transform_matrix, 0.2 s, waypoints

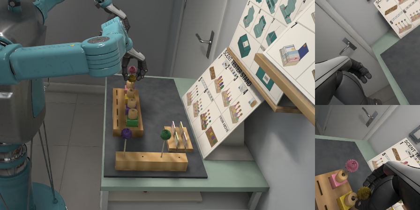R 481 38 160, -3 -4 -100, 90 43 -5, 33, tips 16 23 125, 20 71 126, 4 71 125. L 423 372 213, -1 0 -100, -99 -17 1, 50, tips 15 -14 124, 24 -79 125, 6 -79 125. Base. Camera 375 -1062 715, 17 84 -52, 98 -12 13
right matrix: -0.429 0.902 -0.035 0.481 0.903 0.428 -0.036 0.038 -0.017 -0.047 -0.999 0.160; gripper: 0.033; thumb: 0.016 0.023 0.125; index: 0.020 0.071 0.126; middle: 0.004 0.071 0.125
left matrix: 0.172 -0.985 -0.007 0.423 -0.985 -0.172 0.001 0.372 -0.002 0.006 -1.000 0.213; gripper: 0.050; thumb: 0.015 -0.014 0.124; index: 0.024 -0.079 0.125; middle: 0.006 -0.079 0.125
base: 0.000 0.000 0.000

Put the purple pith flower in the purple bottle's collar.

right matrix: -0.429 0.902 -0.035 0.481 0.903 0.428 -0.036 0.038 -0.018 -0.047 -0.999 0.160; gripper: 0.049; thumb: 0.016 0.013 0.125; index: 0.021 0.081 0.126; middle: 0.005 0.081 0.125
left thumb: 0.016 -0.014 0.124; index: 0.024 -0.080 0.125; middle: 0.006 -0.078 0.125
